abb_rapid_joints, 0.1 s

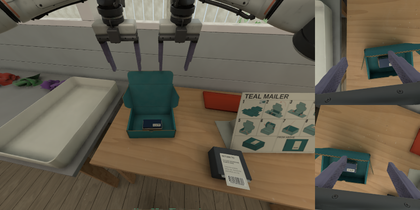R joints 113 10 -95 57 -77 94 -134, 592 -70 1131, 17 1 -99, 2 -100 0, 100. L joints 113 20 -95 63 -79 95 -135, 590 134 1130, 17 0 -99, 2 -100 0, 100. Torso joints 378. Base. Head 0 46. Camera 151 0 1348, 70 0 -72, 0 -100 0
T_ROB_R: MoveAbsJ [113.0,10.0,-95.4,56.7,-77.3,94.2,-134.4], vmax, fine, tool0;
T_ROB_R: g_MoveTo 99.6;
T_ROB_L: MoveAbsJ [112.8,19.6,-94.9,63.5,-78.6,95.1,-135.2], vmax, fine, tool0;
T_ROB_L: g_MoveTo 99.9;
Set_torso [377.8];
Set_base [0.0,0.0,0.0];
Set_head [0.0,45.9];

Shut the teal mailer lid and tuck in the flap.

T_ROB_R: MoveAbsJ [111.9,9.5,-95.8,55.8,-77.9,93.2,-134.8], vmax, fine, tool0;
T_ROB_L: MoveAbsJ [111.9,20.0,-95.2,64.4,-79.5,93.7,-134.8], vmax, fine, tool0;
Set_base [-0.1,0.0,0.0];
Set_head [-0.2,45.9];
